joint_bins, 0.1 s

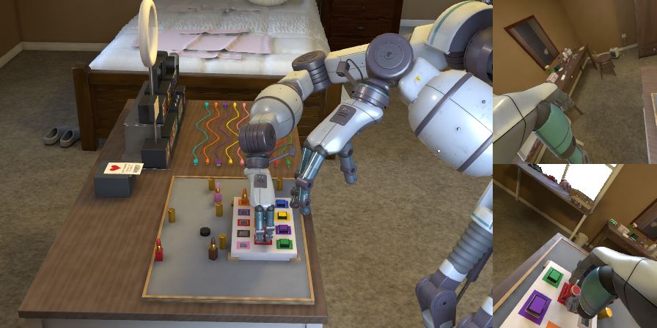R joints 79 52 -73 101 84 -50 -26, 683 -154 66, 0 0 -100, 39 92 0, 27, tips 22 34 153, 34 81 155, 9 82 154. L joints 97 48 -52 109 51 -105 63, 749 258 430, 0 0 -100, -94 -34 0, 119, tips 22 14 152, 30 -130 154, 6 -130 154. Torso joints 486. Camera 1245 1067 962, -34 -82 -46, -93 38 2

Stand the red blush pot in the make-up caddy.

127 129 129 128 130 130 127 26 128 128 128 128 128 128 128 128 128 128 128 128 128 128 128 128 255 128 128 128 128 128 128 128 128 128 128
